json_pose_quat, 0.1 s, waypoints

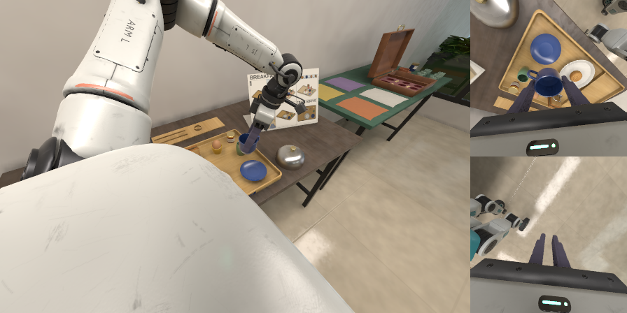R 289 -391 1009, 0 0 -100, 44 -90 0, 18. L 411 395 993, -21 23 -95, -76 -65 1, 69. Base. Head 54 46. Camera 117 65 1369, 41 57 -72, 81 -58 0
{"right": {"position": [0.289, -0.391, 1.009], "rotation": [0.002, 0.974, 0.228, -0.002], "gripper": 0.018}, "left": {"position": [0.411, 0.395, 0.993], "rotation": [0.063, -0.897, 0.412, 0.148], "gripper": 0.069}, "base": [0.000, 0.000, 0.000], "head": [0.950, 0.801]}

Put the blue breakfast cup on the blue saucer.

{"right": {"rotation": [0.001, 0.974, 0.228, 0.001]}, "left": {"position": [0.421, 0.383, 0.978], "rotation": [0.068, -0.883, 0.442, 0.142], "gripper": 0.063}, "head": [0.944, 0.800]}
